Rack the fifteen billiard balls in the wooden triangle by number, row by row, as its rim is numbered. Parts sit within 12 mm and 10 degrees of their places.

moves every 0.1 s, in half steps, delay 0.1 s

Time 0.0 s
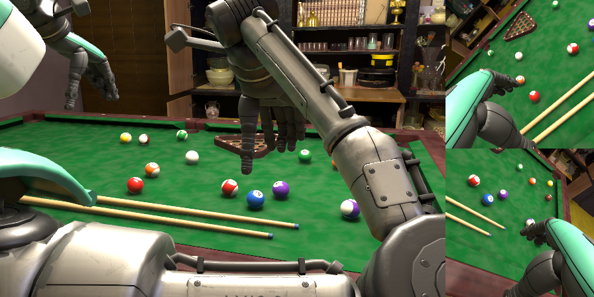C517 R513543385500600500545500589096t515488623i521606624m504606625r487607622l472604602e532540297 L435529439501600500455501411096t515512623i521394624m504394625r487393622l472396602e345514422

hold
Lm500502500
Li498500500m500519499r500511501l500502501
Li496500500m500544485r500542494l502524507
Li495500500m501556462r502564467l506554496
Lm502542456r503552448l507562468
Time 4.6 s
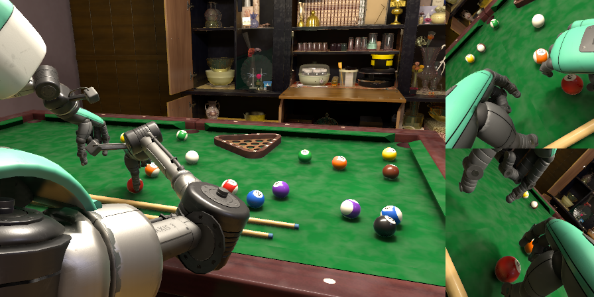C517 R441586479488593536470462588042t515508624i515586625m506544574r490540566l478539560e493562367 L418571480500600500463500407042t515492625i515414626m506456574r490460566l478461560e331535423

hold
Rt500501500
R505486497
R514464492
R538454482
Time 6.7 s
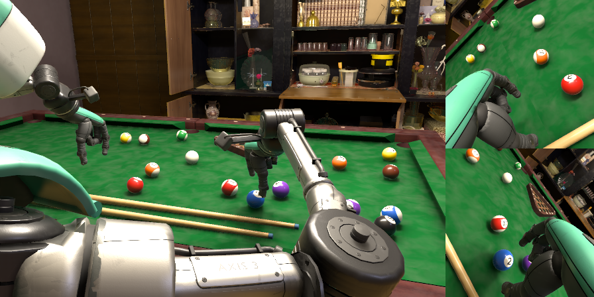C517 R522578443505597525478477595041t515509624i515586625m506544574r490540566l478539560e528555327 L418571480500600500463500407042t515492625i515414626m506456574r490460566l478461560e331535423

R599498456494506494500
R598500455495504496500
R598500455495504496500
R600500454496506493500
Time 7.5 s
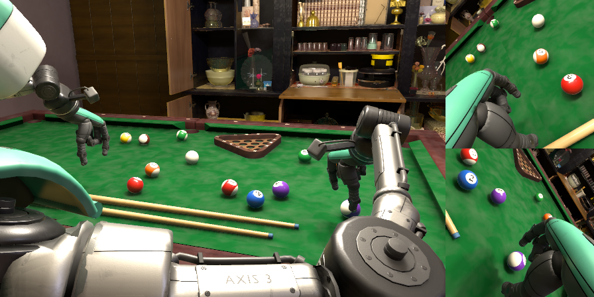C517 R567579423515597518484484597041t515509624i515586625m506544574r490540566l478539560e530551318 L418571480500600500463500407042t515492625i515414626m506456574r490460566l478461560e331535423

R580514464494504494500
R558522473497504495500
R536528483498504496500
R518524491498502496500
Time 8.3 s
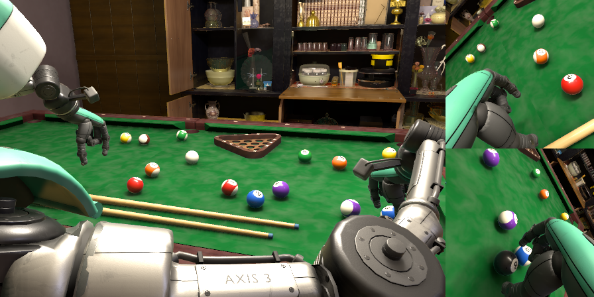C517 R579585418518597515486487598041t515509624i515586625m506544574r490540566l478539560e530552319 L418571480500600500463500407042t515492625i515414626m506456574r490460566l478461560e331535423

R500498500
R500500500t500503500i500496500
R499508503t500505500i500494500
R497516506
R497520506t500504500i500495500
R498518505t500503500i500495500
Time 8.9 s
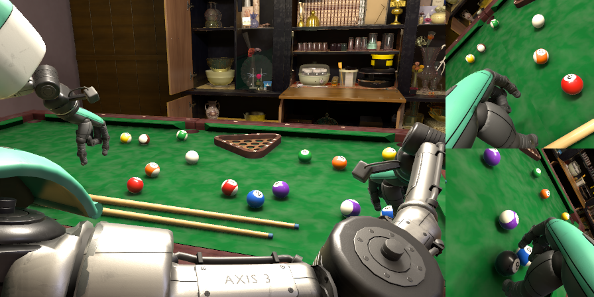C517 R578587419518597515486487598034t515513624i515580625m506544574r490540566l478539560e530553320 L418571480500600500463500407042t515492625i515414626m506456574r490460566l478461560e331535423

R499516503t500503500i500495500
R500510500t500503500i500495500
R500504500t500504500i500495500
R500500500t500504500i500495500
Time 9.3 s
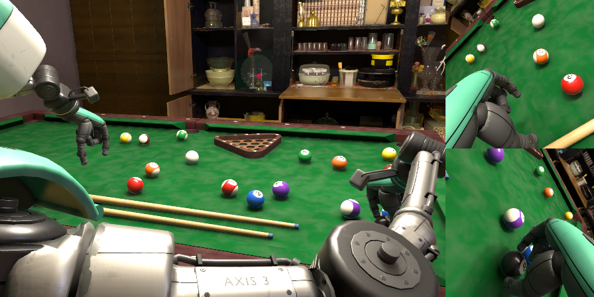C517 R578590420518597515486487598028t515516624i515574625m506544574r490540566l478539560e530554320 L418571480500600500463500407042t515492625i515414626m506456574r490460566l478461560e331535423

Rt500504500i500495500
Rt500501500i500499500
Rt500506499i500494499m500500499r500500499l501500499
Rt500511498i501489498m500500497r500500497l501500497
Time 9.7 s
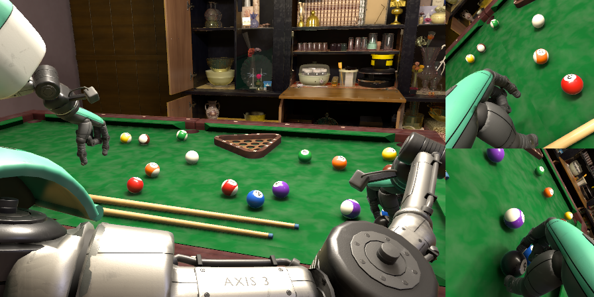C517 R578590420518597515486487598025t515518624i515572626m506544574r490540566l478539560e530554320 L418571480500600500463500407042t515492625i515414626m506456574r490460566l478461560e331535423

Rt501514498i502486497
Rt501513498m500500497r500500497
Rt501515497i502485496m500500497r500500497l501501497
R497494499m500500497
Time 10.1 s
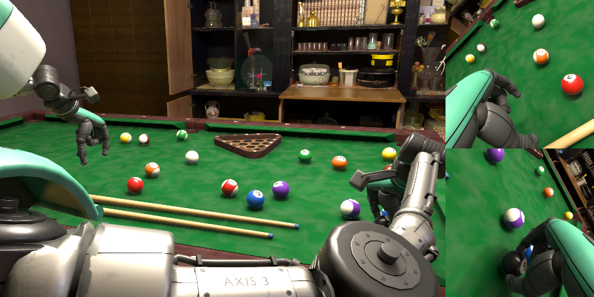C517 R578590420518597515486487598023t515519624i516571625m506544571r490540563l479539557e529554320 L418571480500600500463500407042t515492625i515414626m506456574r490460566l478461560e331535423

R492476502m500500497r500500497
R480458504m500500497r500500497l500500498
R449450511
R421454517500498500500i501486497m500500497r500501497l500500498e507486478
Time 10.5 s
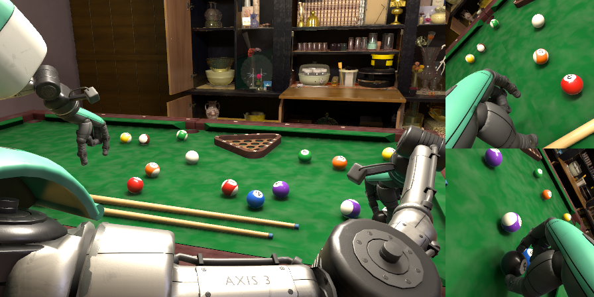C517 R575585420518597515486487598023t515519624i516571625m506544567r490540560l479540554e530552318 L418571480500600500463500407042t515492625i515414626m506456574r490460566l478461560e331535423

R402464525e504490482
R396472526500496500500e502494487
R393480525m500501498r500501499l500501499e500498496
R395482524501496502500e500498504
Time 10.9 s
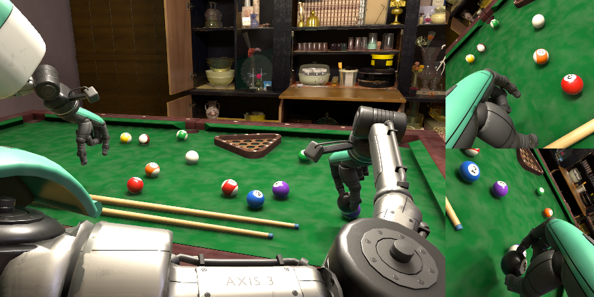C517 R555578425518597516484487598023t515520624i515571625m506544564r490541557l479540552e531551316 L418571480500600500463500407042t515492625i515414626m506456574r490460566l478461560e331535423

R393480525501496502500
R392480526500496500500r499501499l500501499
R392480528500496500500
R394480527500496500500
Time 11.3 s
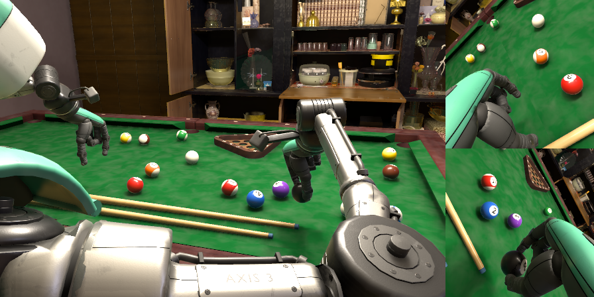C517 R532575431518597516481487597023t515520624i515571625m506545563r490542556l478541551e530551319 L418571480500600500463500407042t515492625i515414626m506456574r490460566l478461560e331535423

R393478525501496502500e493494538
R393480525501496502500
R403482522500496500500
R416484520
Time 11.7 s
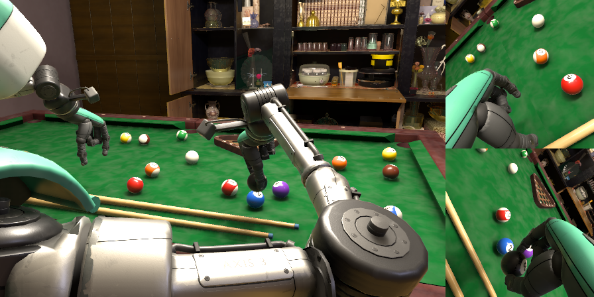C517 R508571436517597517478487597023t515520624i515571625m506545563r490542556l478542551e528551328 L418571480500600500463500407042t515492625i515414626m506456574r490460566l478461560e331535423

R433486515500498500500
R451490510
R473494505
hold
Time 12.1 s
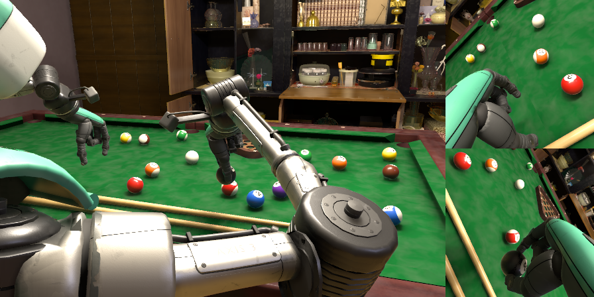C517 R497569439517597517477487597023t515520624i515571625m506545563r490542556l478542551e526550334 L418571480500600500463500407042t515492625i515414626m506456574r490460566l478461560e331535423

hold
hold
B500498501
B501492502
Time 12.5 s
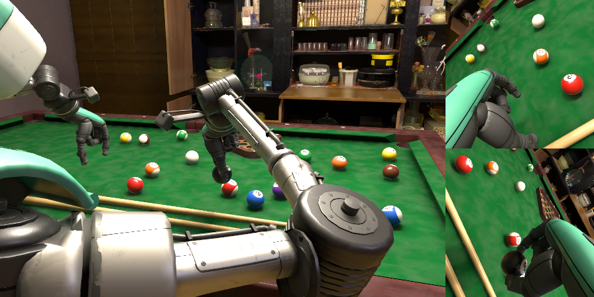C517 R497569439517597517477487597023t515520624i515571625m506545563r490542556l478542551e526550334 L418571480500600500464500407042t515492625i515414626m506456574r490460566l478461560e331535423

B502484504
B503476506
B504468509
B505461511
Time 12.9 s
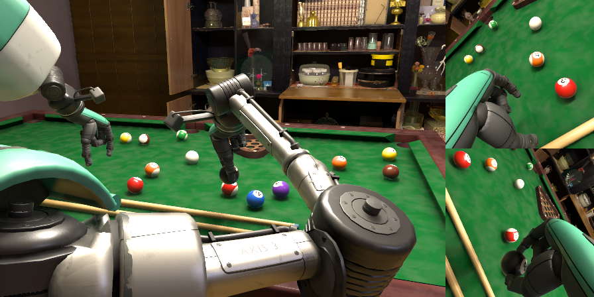C517 R505568437516597517475487596023t515520624i515571625m506545563r490542556l478542551e534550333 L425571477500600500466500406042t515492625i515414626m506456574r490460566l478461560e338535418

B506454513
B507449514
B508443516
B508438517
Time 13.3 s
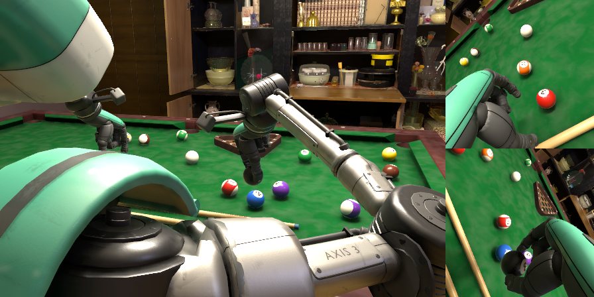C517 R518568435516597518472487595023t515520624i515571625m506545563r490542556l478542551e553550332 L437571472500600500469500405042t515492625i515414626m506456574r490460566l478461560e353535409

B508434518
B509431519
B510428520
B510426521
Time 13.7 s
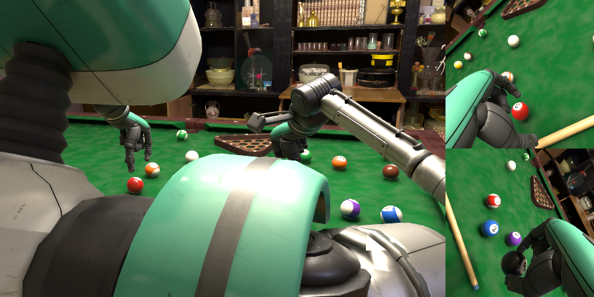C517 R537568432515597519467487593023t515520624i515571625m506545563r490542556l478542551e578550331 L454571464500600500474500403042t515492625i515414626m506456574r490460566l478461560e374535397

B510426520
B510427520
B510428520
B510430520
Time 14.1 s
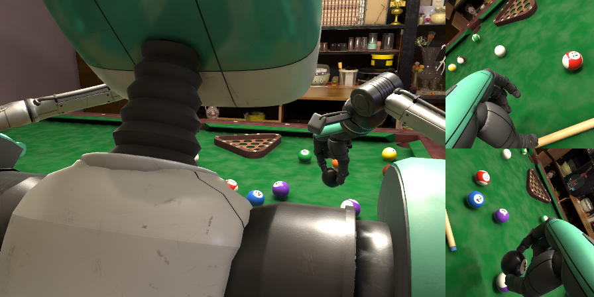C517 R559568431513597519461487591023t515520624i515571625m506545563r490542556l478542551e605550332 L474571458500600500480500402042t515492625i515414626m506456574r490460566l478461560e398535386

B509433518
B508437517
B507442516
B507448515
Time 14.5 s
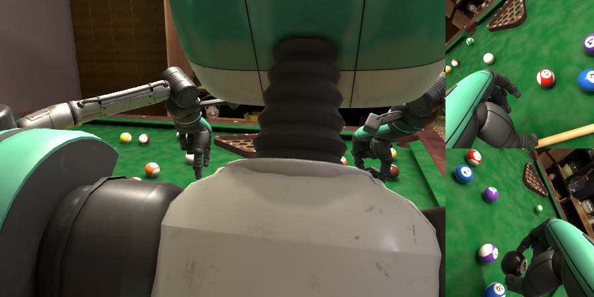C517 R577569430512597520456487589023t515520624i515571625m506545563r490542556l478542551e629550334 L491571453500600500485500401042t515492625i515414626m506456574r490460566l478461560e419535378

B506454513
B505460511
B504466509
B503474507
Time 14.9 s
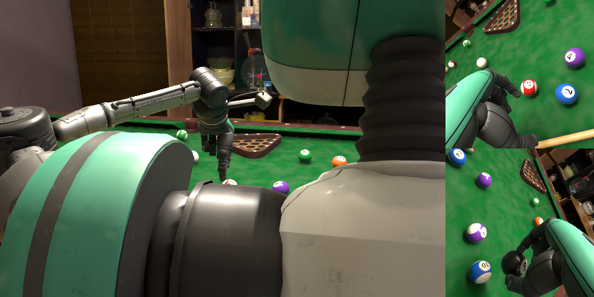C517 R590569431512597520453487587023t515520624i515571625m506545563r490542556l478542551e644550336 L504571450500600500489500401042t515492625i515414626m506456574r490460566l478461560e433535373

B502482505
B501491502
B500496502
B499495506
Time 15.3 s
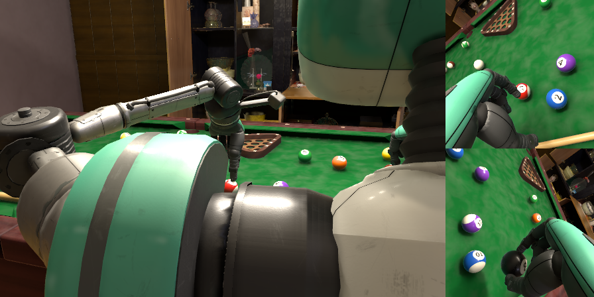C517 R593569431511597520453487587023t515520624i515571625m506545563r490542556l478542551e649550337 L506571450500600500489500401042t515492625i515414626m506456574r490460566l478461560e437535371

B499489512
B498482519
B497476525
B496470532
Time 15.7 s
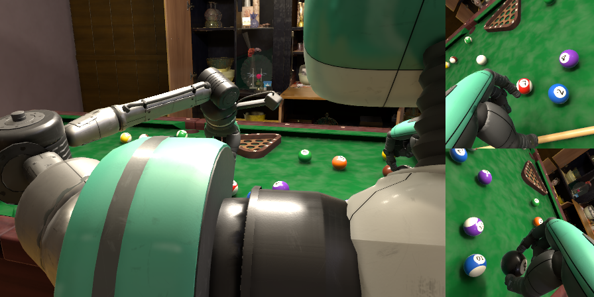C517 R591569432511597521448487585023t515520624i515571625m506545563r490542556l478542551e651550341 L503571446500600500495500400042t515492625i515414626m506456574r490460566l478461560e438535364

B495464538
B495459545
B494454550
B494449555
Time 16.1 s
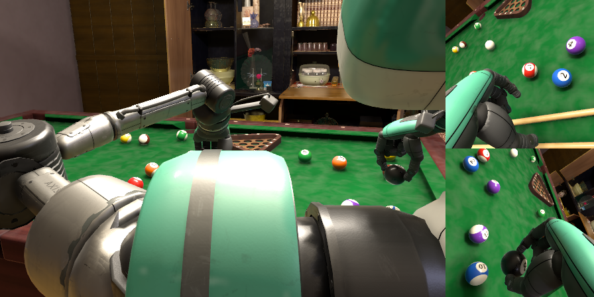C517 R586568433508597522438487577023t515520624i515571625m506545563r490542556l478542551e657550350 L497571436500600500507500400042t515492625i515414626m506456574r490460566l478461560e443535347

B494444559
B494440564
B494436568
B494433572
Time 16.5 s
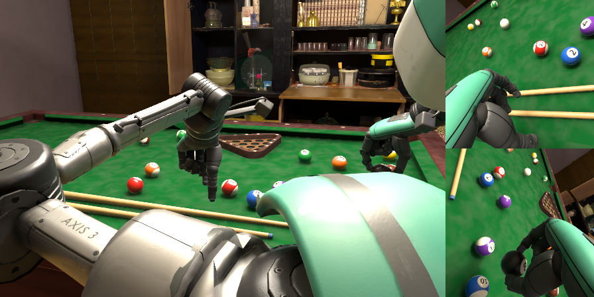C517 R578569434504597523425487565023t515520624i515571625m506545563r490542556l478542551e664550365 L490571421500600500525500403042t515492625i515414626m506456574r490460566l478461560e454535323

B494431574
B493428577
B493426579
B493425581
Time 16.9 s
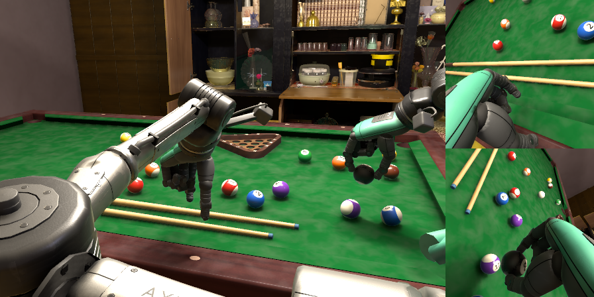C517 R568568432498597524411487544023t515520624i515571625m506545563r490542556l478542551e668550385 L487571398500600500549500413042t515492625i515414626m506456574r490460566l478461560e473535297

B493424581
Rt500514497i503485496r500501500 B493424581
B494424581
B494425580
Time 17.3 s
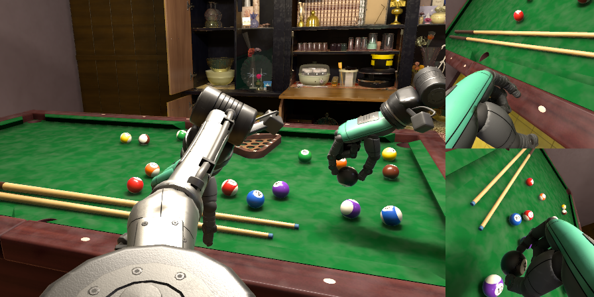C517 R560568429492597522403487522024t514519624i516570625m506545563r490543556l478542551e667550407 L488571376500600500568500427042t515492625i515414626m506456574r490460566l478461560e498535275

B493426579
B493428577
B494431574
B494434571
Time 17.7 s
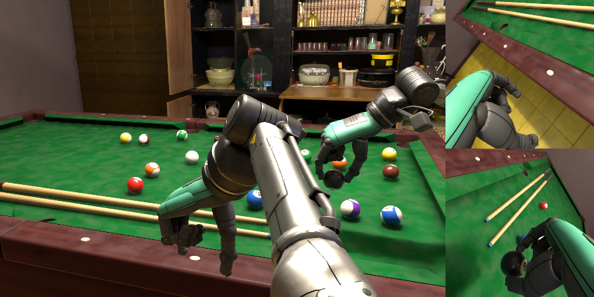C517 R553568425488597520401487502024t514519624i516570625m506545563r490543556l478542551e662550427 L493570359500600500581500441042t515492625i515414626m506456574r490460566l478461560e527535260

B494437568
B493440565
Rt502516498i501486497 B494444560
B494449554
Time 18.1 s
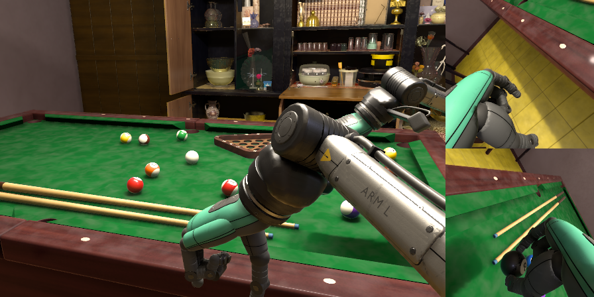C517 R547568419484597517403487482024t514519624i516570625m506545563r490543556l478542551e654550442 L502570342500600500591500459042t515492625i515414626m506456574r490460566l478461560e553535253

B495454549
B495459544
B495464539
B496470532
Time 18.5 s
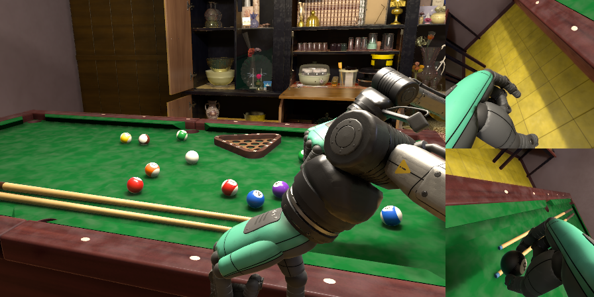C517 R544569416482597515405487471023t515520625i516571625m506545563r490543556l478542551e647550452 L508571334500600500595500470042t515492625i515414626m506456574r490460566l478461560e572535251

B497476525
B498483519
B498489513
B499494506
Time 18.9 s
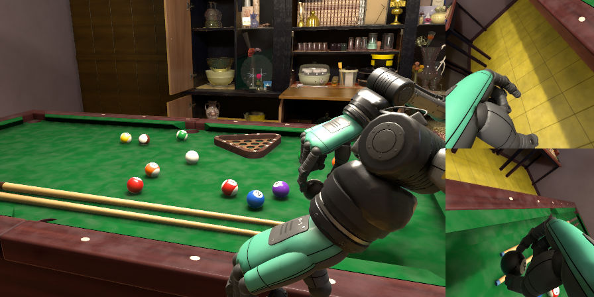C517 R543569414481597514407487465023t515520625i516571625m506545563r490543556l478542551e643550456 L512571330500600500597500476042t515492625i515414626m506456574r490460566l478461560e580535251

B500495501
B502490500
B505480500
Rt502515497 B507470501
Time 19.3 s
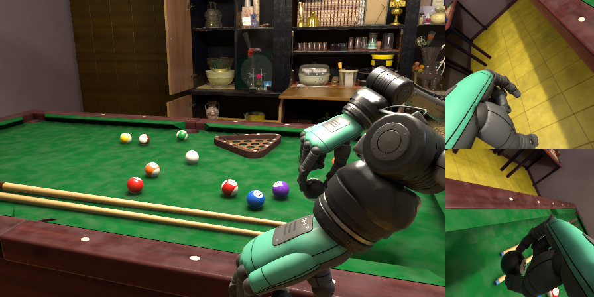C517 R543568417481597515407487465023t515520625i516571625m506545563r490543556l478542551e644550460 L513571333500600501597500476042t515492625i515414626m506456574r490460566l478461560e581535255

B509462501
B510455501
B512448501
B514442502
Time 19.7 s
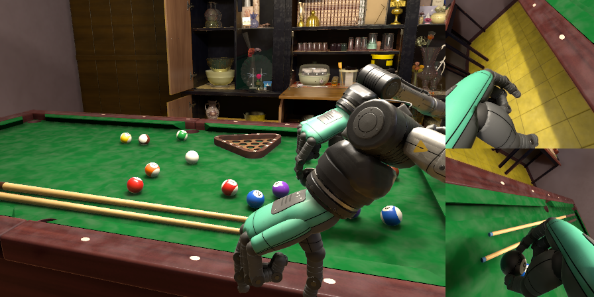C517 R545568438481597514407487465023t516520625i516571625m506545563r490543556l478542551e646550478 L515571355500600501597500476042t515492625i515414626m506456574r490460566l478461560e583535273

B515437502
B516433502
B516431502
B516430502
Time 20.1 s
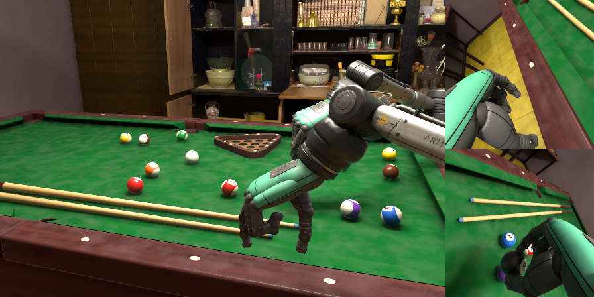C517 R547569463481597514408487464023t516520625i516571625m506545563r490543556l478542551e648550506 L518571379500600500597500477042t515492625i515414626m506456574r490460566l478461560e587535301

B516430501
B516431501
B516434502
B515438502
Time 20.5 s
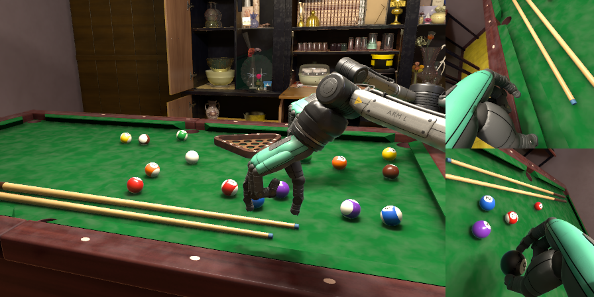C517 R550569492481597514408487464023t516520625i516571625m506545563r490543556l478542551e650550536 L521571408500600500597500477042t515492625i515414626m506456574r490460566l478461560e590535330

B513443501
B512448501
B510455501
B509463501
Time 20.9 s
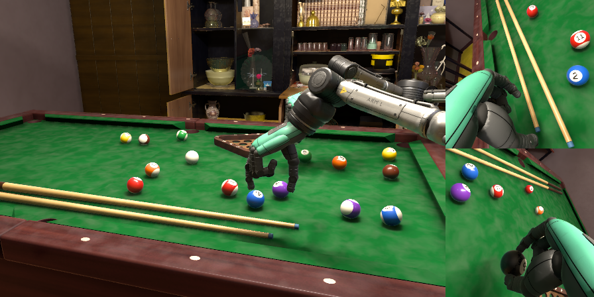C517 R552569514481597514408487463023t516520625i516571625m506545563r490543556l478542551e652550558 L523571430500600500597500478042t515492625i515414626m506456574r490460566l478461560e593535352

B506472501
B505481501
B502490500
hold
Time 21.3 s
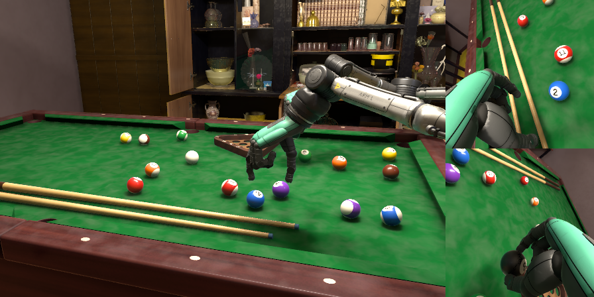C517 R553569523481597514408487463023t516520625i516571625m506545563r490543556l478542551e652550567 L524571439500600500598500478042t515492625i515414626m506456574r490460566l478461560e593535361

hold
hold
hold
hold
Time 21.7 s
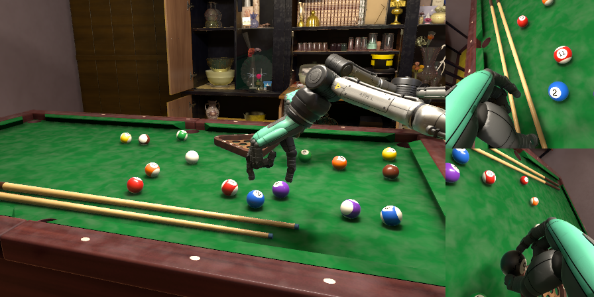C517 R553569522481597514408487463023t516520625i516571625m506545563r490543556l478542551e653550567 L524571438500600500598500478042t515492625i515414626m506456574r490460566l478461560e594535361

hold
hold
R490502520500506500500 L496506512500514500500t500499500i500499500
R475508545500512500500 L490516527500526500500t500494500i500504500m500500499r500500499l500500499
R461514569500520500500 L488522532500532500500t500499500i500501500m500500501r501500500l501500500
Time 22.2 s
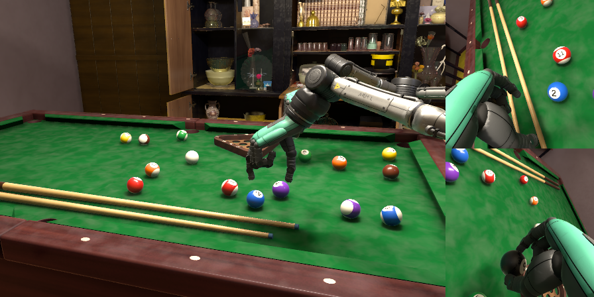C517 R551569525481597515407487466023t516520625i516571625m506545563r490543556l478542551e652551567 L523572440500600500596500472042t515492625i515414626m506456574r490460566l478461560e593536362

R451516583500524500500 L488520532501532502500t500496500i500503500m500500499r500500499
R446516593500528500500 L488518532501534502500t500503500i500499500m500500501r500500501
R443516598501530502500 L490520531501534502500
R442518601503530501500 L490520531500532500500
